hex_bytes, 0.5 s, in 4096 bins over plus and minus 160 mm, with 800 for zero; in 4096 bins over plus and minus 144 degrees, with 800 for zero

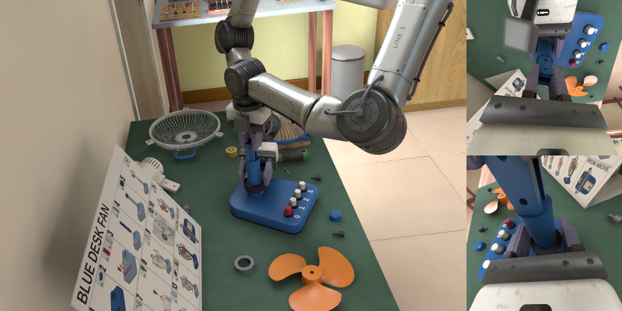R -9 726 984, -23 26 -94, -97 0 24, 54. L -10 619 984, 1 100 1, 90 0 -44, 21. Base. Camera 812, -5 55 83, 100 9 0

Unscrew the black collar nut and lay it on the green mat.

7F78067FBA147FC773861800800800800800800FEC800800800
